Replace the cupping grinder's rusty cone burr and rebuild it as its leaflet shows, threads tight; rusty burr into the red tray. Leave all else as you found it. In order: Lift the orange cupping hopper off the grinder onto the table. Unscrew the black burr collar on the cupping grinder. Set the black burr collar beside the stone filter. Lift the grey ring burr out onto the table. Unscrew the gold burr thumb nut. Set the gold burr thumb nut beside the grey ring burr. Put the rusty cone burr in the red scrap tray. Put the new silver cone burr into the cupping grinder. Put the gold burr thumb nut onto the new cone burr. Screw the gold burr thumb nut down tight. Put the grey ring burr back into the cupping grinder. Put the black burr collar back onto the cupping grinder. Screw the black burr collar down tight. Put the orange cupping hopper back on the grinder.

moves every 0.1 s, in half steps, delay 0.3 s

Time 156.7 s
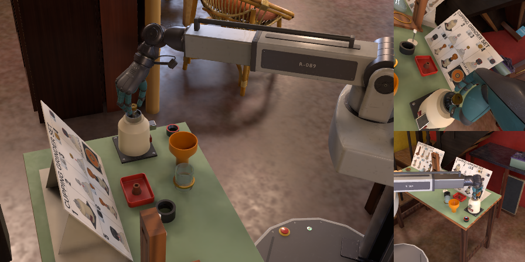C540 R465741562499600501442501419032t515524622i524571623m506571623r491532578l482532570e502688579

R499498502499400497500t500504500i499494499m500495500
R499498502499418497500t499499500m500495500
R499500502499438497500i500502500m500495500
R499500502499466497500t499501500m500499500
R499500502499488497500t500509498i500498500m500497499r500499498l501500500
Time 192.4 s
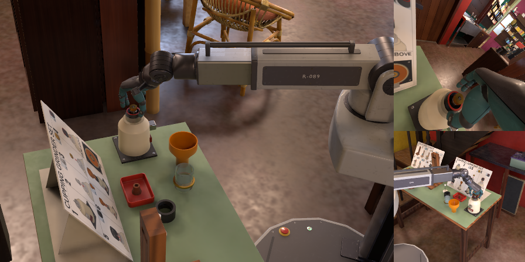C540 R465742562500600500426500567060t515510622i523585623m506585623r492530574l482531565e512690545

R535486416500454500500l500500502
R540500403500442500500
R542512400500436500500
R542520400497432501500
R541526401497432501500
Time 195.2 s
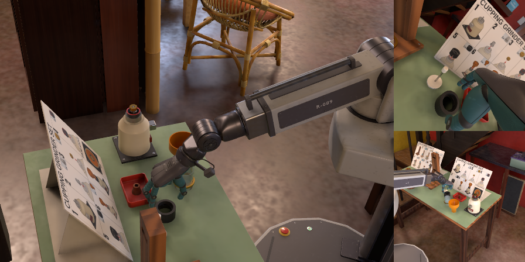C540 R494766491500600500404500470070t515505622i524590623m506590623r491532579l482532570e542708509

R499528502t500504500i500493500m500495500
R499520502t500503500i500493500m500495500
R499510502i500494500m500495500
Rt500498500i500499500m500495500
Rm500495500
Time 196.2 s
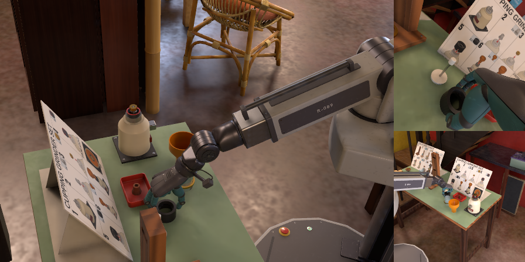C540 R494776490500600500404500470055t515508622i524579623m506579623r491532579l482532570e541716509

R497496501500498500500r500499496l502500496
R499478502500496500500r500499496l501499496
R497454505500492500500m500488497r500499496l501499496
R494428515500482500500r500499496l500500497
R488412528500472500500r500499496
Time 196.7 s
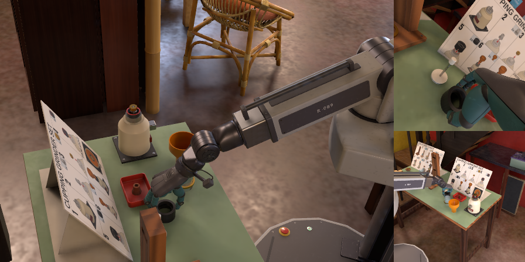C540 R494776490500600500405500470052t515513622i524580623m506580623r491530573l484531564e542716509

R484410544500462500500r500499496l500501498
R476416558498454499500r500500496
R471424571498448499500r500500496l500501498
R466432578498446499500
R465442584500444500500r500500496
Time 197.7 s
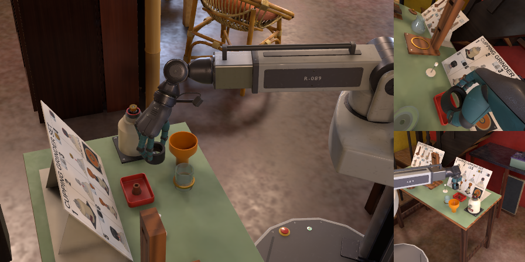C540 R484740516499600500448500415052t515513622i525580623m506580623r492529564l483531556e520687541

R458474600501446498500
R459480599501450498500
R462488589501460498500
R468494579501470498500
R474502566501478498500
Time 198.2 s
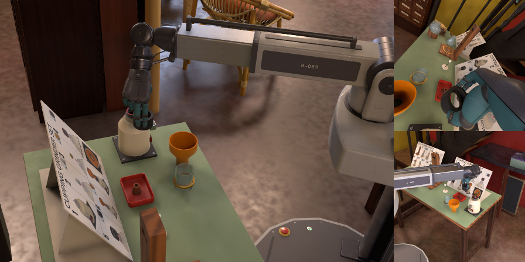C540 R475731538499600500494500400052t515513622i525580623m506580623r492529564l483532556e495679564

R480506546503484499500
R488510528502490501500t502521495i498485498
R495512513
R499510506501498498500
R500506504
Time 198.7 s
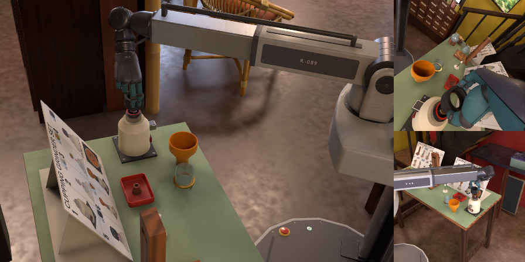C540 R466730560500600500525500403052t515513622i525580623m506580623r492529564l483532556e479678579

R499502502500500500500
hold
R499500502
hold
hold
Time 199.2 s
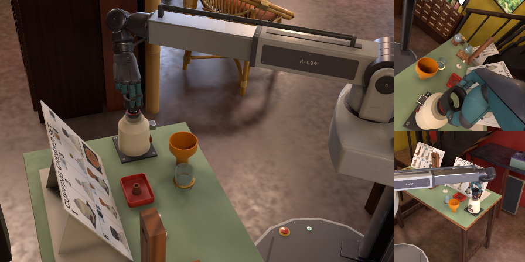C540 R465732562500600500528500404052t516513622i524580623m506580623r492529564l483532556e478680581

hold
R501500503
R501502503
R500506504
R499508502
R499510502
R499512502
R501512503
R502510501
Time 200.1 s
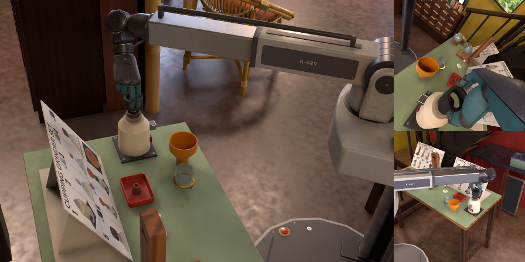C540 R465733562500600500528500404052t516513622i524580623m506580623r492529564l483532556e478681581

R500510500
R499510502
R499512502
R501512503
R501510503
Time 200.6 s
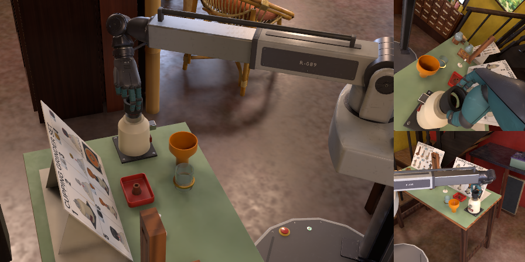C540 R465736562500600500528500404052t516513622i524580623m506580623r492529564l483532556e478684581

R499510502
R500508500
R500506500
R501504503
R501506503
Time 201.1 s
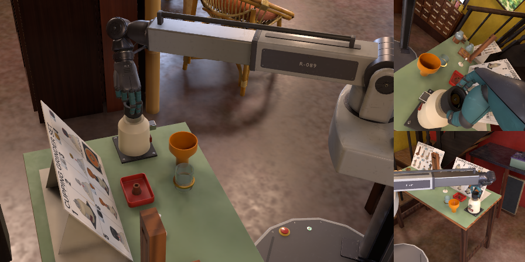C540 R465739562500600500528500404052t516513622i524580623m506580623r492529564l483532556e478687581

R501506503
R500506500
R499506502
hold
hold
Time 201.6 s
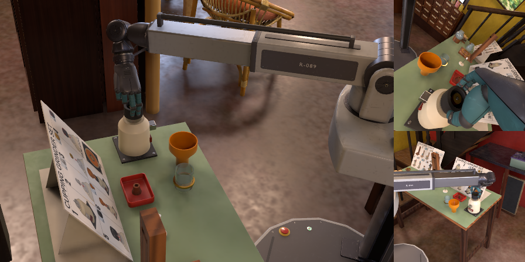C540 R465741562500600500528500404052t516513622i524580623m506580623r492529564l483532556e478688581

hold
R499504502500524500500
R499504502500552500500
R501504503500576500500t500521496
R501504503499596502500
R501504503499604502500
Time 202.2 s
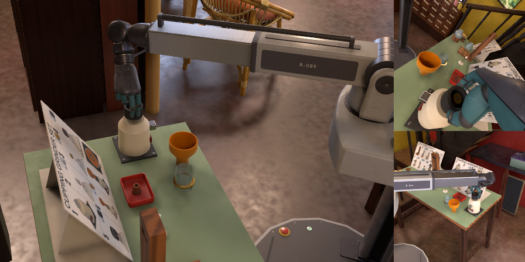C540 R465741562500600500521500402052t516513622i524580623m506580623r492529564l483532556e479689581

R499504502499606502500
R498504503500606500500
R500504504500608500500
R501504503501606503500t503522496
R501504503501606503500
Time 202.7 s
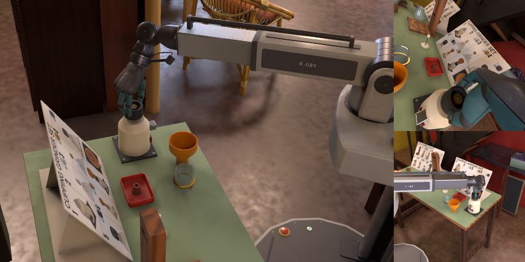C540 R465742562501600500441500419052t514513622i524579623m506580623r492529564l483532556e502689579

R501504503502606501500
R502504501502606501500
R502504501502606501500
R502504501502606501500
R502504501503606499500
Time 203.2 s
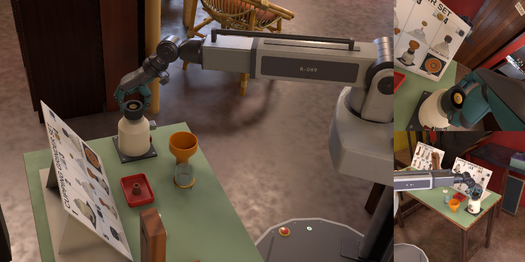C540 R465742562501600499400501505052t515513622i525580623m506580623r492529564l483532556e517688560

R502504501501606498500
R502504501501608498500
R500504500501608498500
R500504500501606498500
R500504500501604498500
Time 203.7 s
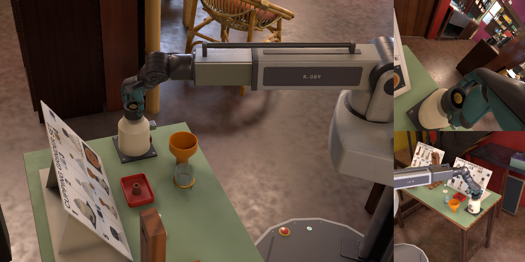C540 R465742562500600499448501585052t515513622i525580623m506580623r492529564l483532556e508689540

R500502500501588498500
R500502500499566497500t502516497i498489499m500491499r500500499
R500504500499534497500t501506500i499496500m500497500
Rt500499500i500501500m500501500r499500500l500500499
R500502500498498499500r499500500l500500499
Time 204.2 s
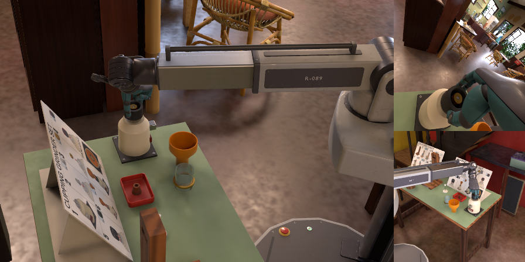C540 R465742562499600500538500593052t515513622i525580623m506580622r492529564l483532556e484689535

R500502500498492499500t500499500r500500499l500500501
R499502502500474500500i500501500m500501500r501500500l500500501
R499502502500452500500t499497500i500503500m500503500
R499500502500426500500t499494500i500507500m500507500r500500503l500499504
R499500502500406500500i499508500m500507500r499501506l500499507
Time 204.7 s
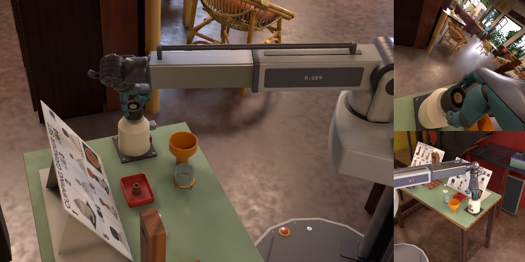C540 R466742562500600500549500587056t516511622i525582623m506582623r491528565l483531555e480689536

R499498502499396502500i499504500l500499508
R499498502501394503500r500503506l500501508
R501500503501396503500r500502505
R501500503499396502500r500501503
R501500503499396502500r500500502l500501502
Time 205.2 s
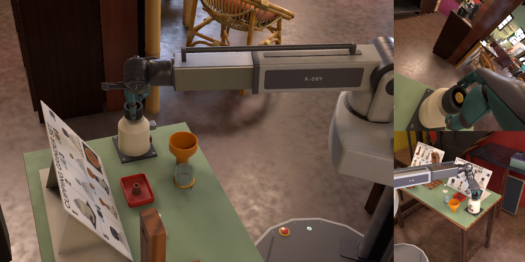C540 R465742562501600499480501598070t515505622i524591623m506590623r491529570l482530562e498689536

R501498503499394502500r500500502l500501502
R500498504498396503500r500500502l500501502
R498498503498398503500l500501502
R498500503497396501500l500500502
R499500502497396501500l500500502
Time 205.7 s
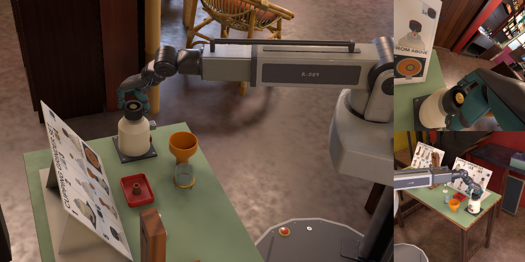C540 R465742561502600501407501538070t515505622i524590623m506590623r492531576l482532568e516689551

R499498502497394501500
R501498503497394501500t500502499i500499500m500498500
R501498503497394498500t500505499i500496500m500495500
R501500503497396498500t500504500i500495500m500495500
R499500502497396498500t500503500i500494500m500495500
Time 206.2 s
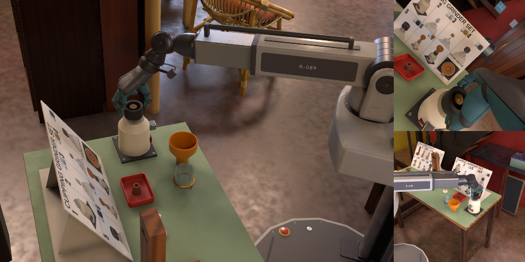C540 R465742561500600502416501445070t515505622i524590623m506590623r492531578l482532570e510689572

R501498503499398497500t500502500i500494500m500495500
R500498504499414497500t500499500i500493500m500495500
R498498503499434497500t500497500i500494500m500495500
R499498502499464497500i500499500m500495500
R501498503499488497500t500505500i500497500m500498500
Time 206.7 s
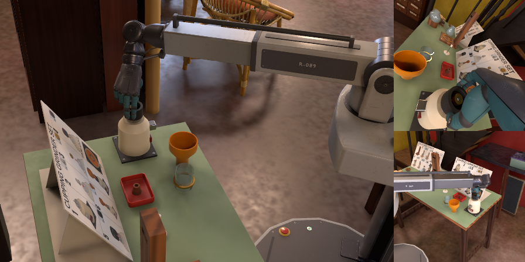C540 R466742561499600501497501400059t515509622i524583623m506583623r492531578l482532570e487689582

Rt501516499i499493500m500495499r500499497l501500498
Rt501523497i499488499m500491498r500499496l502499496
R501498503500504500500t501522496i499487499m500489497r500499496
R499500502500524500500t502523496i499484499m500486497r500499496l502499496
R500500500500548500500r500499496l501499496
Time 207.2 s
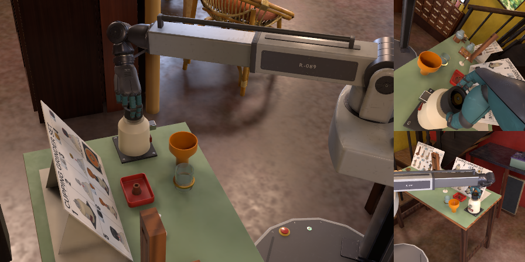C540 R465742561500600500528500404054t515510622i524580623m506580623r492531578l482532570e478689581

R500500500500576500500r500499496l501499496
R499500502499594502500t503524495i498485498m500487497r500499496l501499496
R501500503499604502500r500499496
R501500503499606502500r500499496l500500498
R501500503499606502500r500499496
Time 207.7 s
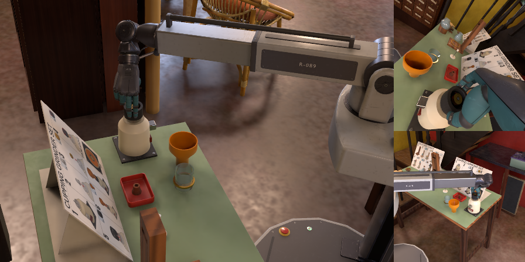C540 R465742561500600501494501400052t514511623i524579623m506579623r492529572l484530563e487689582

R499500502499606502500
R501500503499606502500r500500497l500501499
R501502503502606501500
R502502501502606501500
R502500501502604501500r500500497l501501499
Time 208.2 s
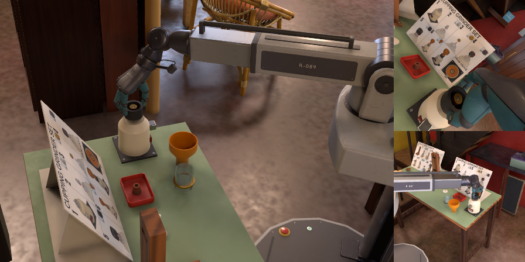C540 R465742562501600500419501441052t515512623i524579623m506579623r492528568l483530559e510689573

R500500500502606501500
R500502500502606501500
R501500503502606501500
R501500503503606499500
R499500502504606498500
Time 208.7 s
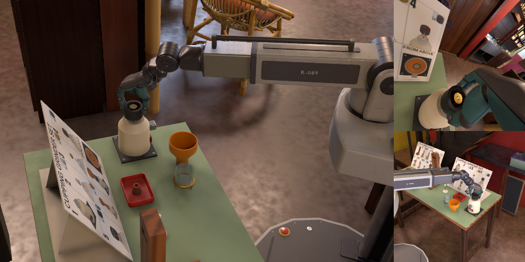C540 R465742562501600499410501543052t515512622i524580623m506579623r492528565l483531557e516689551

R500500500501606498500
R500500500501606498500
R499500502501602498500
R499500502501586498500
R499500502499564497500t502518497i499488499m500490498r500501499
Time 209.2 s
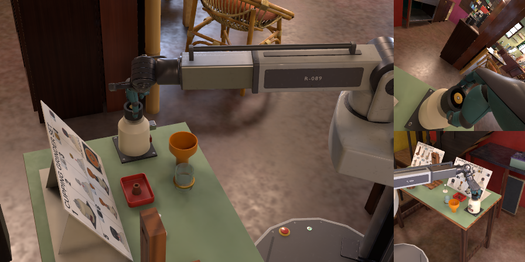C540 R465742562499600499486501599052t515512622i524580623m506579623r492528564l483531556e498689536

R499500502499536497500t501506500i500496500m500497500r500500499
R499500502499510497500t500499500i500501500m500501500r500499500
R499500502499498497500r500499500
R499500502500492500500t501500500i500501500m500501500
R499500502500474500500t501499500
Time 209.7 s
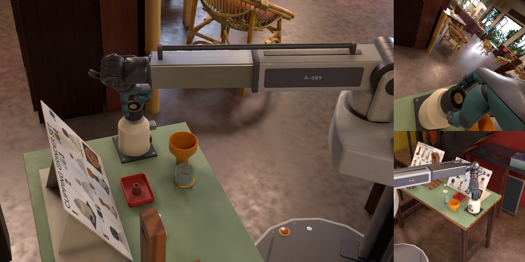C540 R466742562499600500551500586053t515511623i524580623m506580623r493528564l483531556e480689537

R499500502500450500500t500497500i500503500m500503500r500501500
R499500502500424500500t500494500i500507500m500508500r500500503l500499503
R499500502500406500500t500495499i500508499m500509499r499502506l499500505
R499500502500398500500t500498499m500505499r499501506l499501510
R501498503501394503500r499501505l499501508
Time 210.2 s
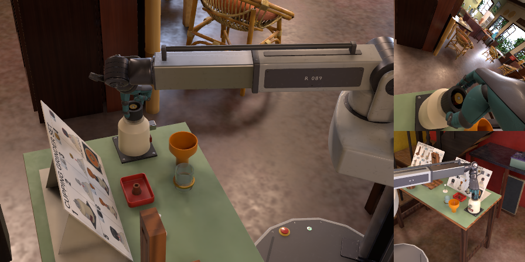C540 R465742562500600500533500594058t515509623i524582623m506582623r493528565l484531556e484689535

R502500501501394503500l500500503
R502500501499394502500r500501503l500501502
R499500502499396502500r500501503l500501502
R499500502499396502500
R499500502499396502500r499501503l500500504
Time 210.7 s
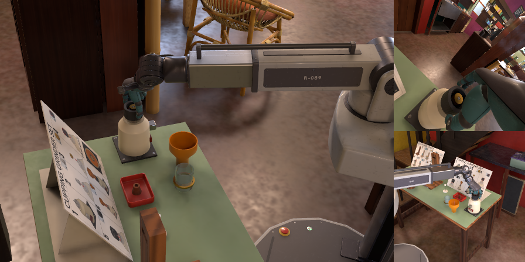C540 R465742562501600500444500583070t515505622i524590623m506590622r492529573l482531566e508689541

R499498502498396503500
R499498502496396502500r500501501
R501500503497394501500
R499500502497394501500
R499500502497394501500t500501500i500499500m500498500
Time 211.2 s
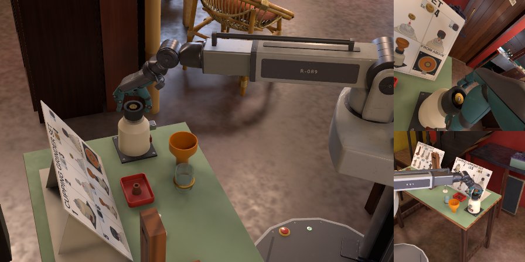C540 R465742562501600501400501501070t515505622i524590623m506590622r491531578l482532569e517689560

R499500502498396499500t500504500i500496500m500494500
R501500503497394498500i500494500
R502498501498394496500t500504500i500494500m500495500
R501498503499400497500t500503500i500493500m500495500
R499498502499414497500i500493500
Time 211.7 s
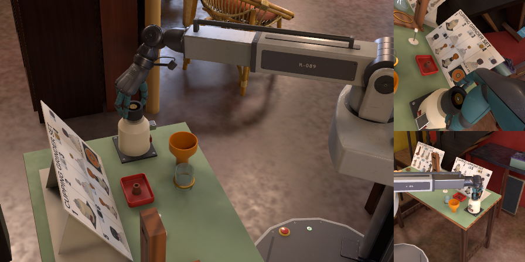C540 R465742561499600502443501418067t515506622i524589623m506588622r491531578l482532570e502689578

R499498502499434497500t499503500i500494500m500496500
R499500502499464497500t499498500i500499500m500496500
Rt499503500i499497500m500499500
Rt500513499i499492500m500495500r500499497l501500498
Rt501522496i499488499m500491498r500499496l502499496
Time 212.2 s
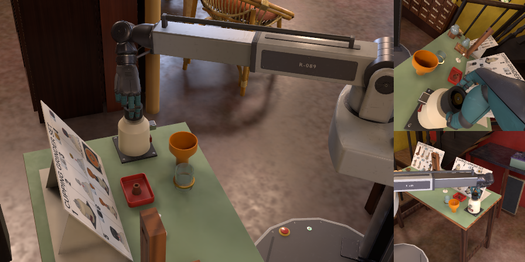C540 R465742562499600501522501403056t516510622i524580623m506581622r491531578l482532570e480689581

R501500503498504499500t501524496i499486499m500489498r500499496
R500500500498524499500t501524495i499485498m500487497r500499496l502499496
R500500500500548500500t502524495r500499496l501499496
R500500500500576500500r500499496l501499496
R499500502499596502500r500499496l501500496
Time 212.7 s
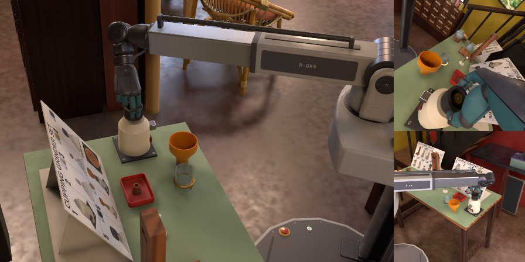C540 R465742562500600500526500404053t515512622i524580623m506580623r492530575l483531566e478689581

R499500502499604502500t503525495i498486499r500499496
R499500502499606502500r500499496l500500498
R499500502499606502500r500499496l500500498
R499500502499606502500
R501502503502606501500r500500496l500501499
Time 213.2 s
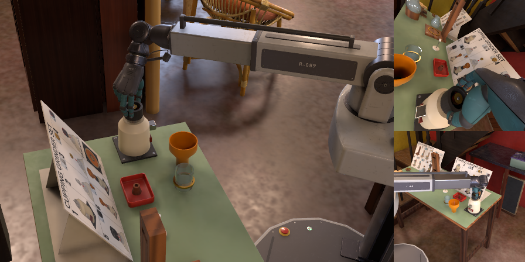C540 R465742562500600500466500406052t515512622i525579623m506579623r492529570l484530561e497689581

R502502501502604501500
R502502501501606503500
R501502503501606503500
R499500502502606501500t504524495i498485498r500501498l501500500
R499500502503606499500
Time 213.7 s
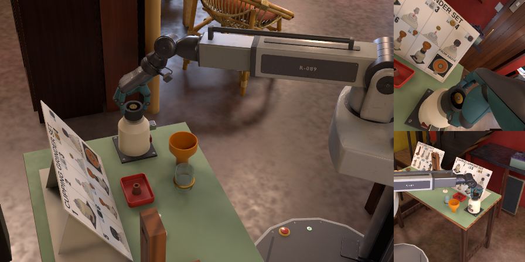C540 R465742562501600500403501476052t515512622i524580623m506580623r492528566l483530557e515689564

R501502503503606499500
R501500503503604499500
R499500502503606499500
R500500500501606498500
R500500500501606498500
